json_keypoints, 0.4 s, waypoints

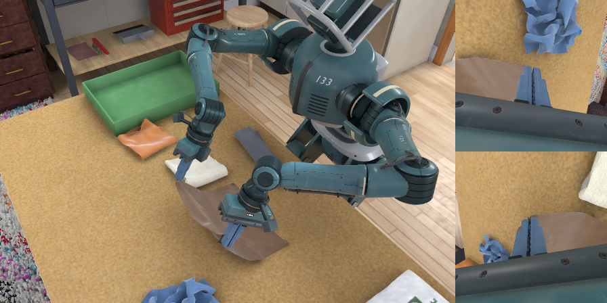R 567 27 144, 46 -1 -89, -78 -47 -40, 2. L 566 283 147, 47 0 -89, 83 -34 44, 2. Base. Camera 871 787 999, -37 -62 -69, -86 51 1
{"right": {"points": [511.2, 28.3, 250.6, 575.3, 32.1, 148.6, 558.0, 21.8, 139.7]}, "left": {"points": [510.0, 283.8, 253.7, 574.9, 279.6, 152.3, 556.8, 287.0, 142.7]}, "base": [0.0, 0.0, 0.000]}

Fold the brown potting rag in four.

{"right": {"points": [519.1, 28.1, 248.3, 584.1, 32.6, 146.9, 565.4, 21.3, 137.2]}, "left": {"points": [517.4, 283.8, 251.5, 583.3, 279.3, 150.6, 564.0, 287.2, 140.4]}, "base": [0.0, 0.1, 0.000]}
